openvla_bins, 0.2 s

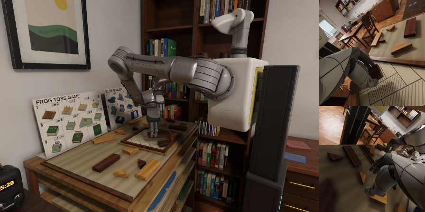R 17 58 1330, -1 98 18, 6 18 -98, 54, tips 13 16 134, 26 86 136, 7 86 135, -11 43 71. L -43 160 982, 0 98 18, -33 -17 93, 39, tips 14 -22 134, 25 -77 135, 7 -78 136, -12 -47 60. Base. Camera 449, 1 -98 -22

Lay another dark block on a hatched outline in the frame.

128 128 128 128 128 128 132 128 128 128 128 128 128 128 128 128 128 128 128 128 139 130 128 128 128 60 128 128 128 128 128 128 128 128 128 128 128 128 128 128 128
